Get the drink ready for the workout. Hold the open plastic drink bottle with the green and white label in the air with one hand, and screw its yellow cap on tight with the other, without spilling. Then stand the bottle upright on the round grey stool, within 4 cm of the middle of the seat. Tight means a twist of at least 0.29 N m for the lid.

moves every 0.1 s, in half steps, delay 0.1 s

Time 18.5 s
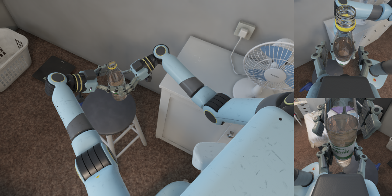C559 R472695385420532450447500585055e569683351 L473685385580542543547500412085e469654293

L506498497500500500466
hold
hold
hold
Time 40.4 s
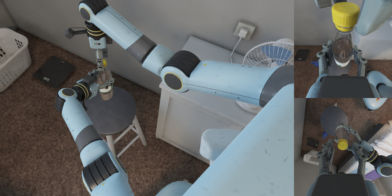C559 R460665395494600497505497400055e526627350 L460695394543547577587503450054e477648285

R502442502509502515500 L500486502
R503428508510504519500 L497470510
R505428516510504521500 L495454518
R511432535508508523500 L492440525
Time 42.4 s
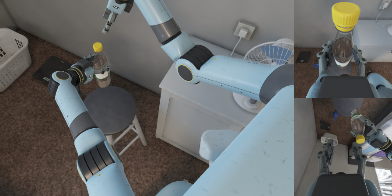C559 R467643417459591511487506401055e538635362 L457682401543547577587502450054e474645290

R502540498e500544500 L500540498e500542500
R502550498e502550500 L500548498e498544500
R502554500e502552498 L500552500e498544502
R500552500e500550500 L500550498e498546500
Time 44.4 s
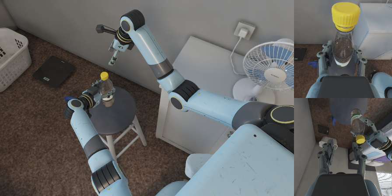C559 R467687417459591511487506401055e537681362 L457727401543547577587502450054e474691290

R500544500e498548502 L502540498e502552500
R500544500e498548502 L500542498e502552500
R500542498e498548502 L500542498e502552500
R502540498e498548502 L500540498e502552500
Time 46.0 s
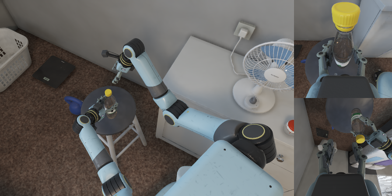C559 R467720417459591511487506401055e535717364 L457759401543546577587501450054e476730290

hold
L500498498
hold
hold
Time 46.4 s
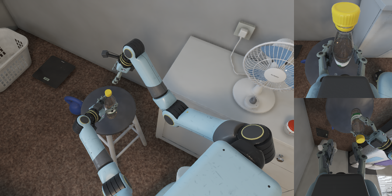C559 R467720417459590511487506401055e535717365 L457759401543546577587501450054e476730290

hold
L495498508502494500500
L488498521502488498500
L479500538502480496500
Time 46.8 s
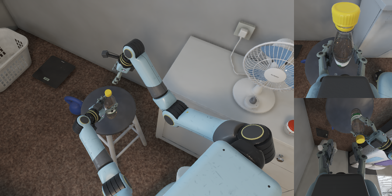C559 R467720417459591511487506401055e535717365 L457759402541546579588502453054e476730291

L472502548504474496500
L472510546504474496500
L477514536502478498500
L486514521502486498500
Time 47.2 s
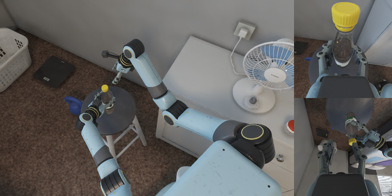C559 R467720417459591511487506401055e535717365 L451761411530543585594500467054e474724295

L495514508
L500512500500498500500
L500506500
hold
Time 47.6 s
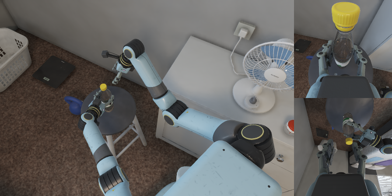C559 R467720417459591511487506401055e535717365 L450763413526542587596500471054e473723296

hold
hold
hold
L500506498500500500540
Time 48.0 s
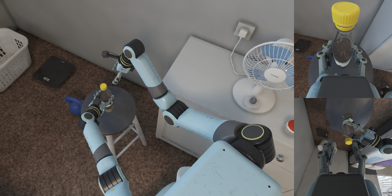C559 R467720417459590511487506401055e535717365 L450763414526542587596500471054e473723296

L500506498500500500540
L500506496498500500540
L502500498500500500538
L502500498
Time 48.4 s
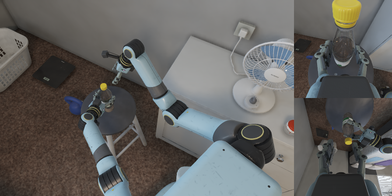C559 R467720417459591511487506401055e535717365 L450764413526542587596500471081e473723296

hold
hold
hold
hold
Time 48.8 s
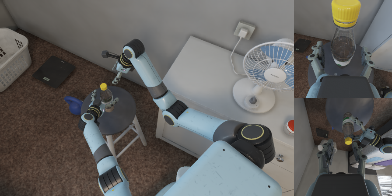C559 R467720417459591511487506401055e535717365 L450764413526542587596500471100e473723296

L500496500
hold
L500494498
L499494488
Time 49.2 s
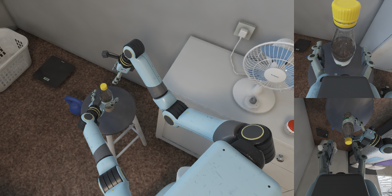C559 R467720417459591511487506401055e535717365 L450764413526542587596500471100e473723296

L494492473
L486492453
L479490434
L476490422
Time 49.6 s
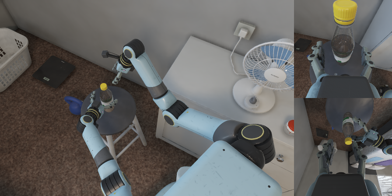C559 R467720417459591511487506401055e535717365 L449763409526542587596500472100e476729292

L475488416500502500500
L480490428
L484494449
L492496473
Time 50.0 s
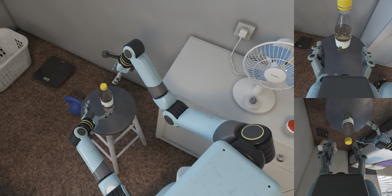C559 R467720417459591511487506401055e535717365 L444761392526543587596500471100e478740279

hold
hold
hold
hold
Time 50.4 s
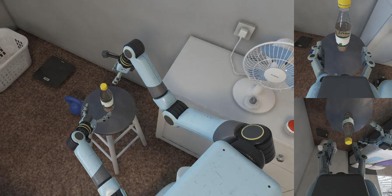C559 R467720417459591511487506401055e535717365 L443761390526542587596500471100e478741278

L500500498
hold
L498502500
hold
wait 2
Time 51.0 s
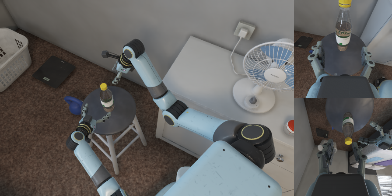C559 R467720417459591511487506401055e535717364 L443761390526542587596500471100e477741278

hold
hold
hold
hold
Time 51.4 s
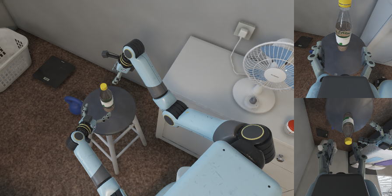C559 R467720417459591511487506401055e535717365 L443761390526542587596500471100e477741278

hold
hold
hold
hold
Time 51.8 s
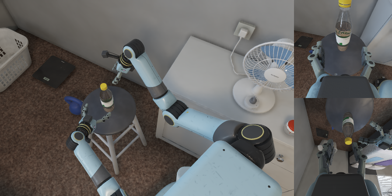C559 R467720417459591511487506401055e535717365 L443761390526542587596500471100e477741278

done
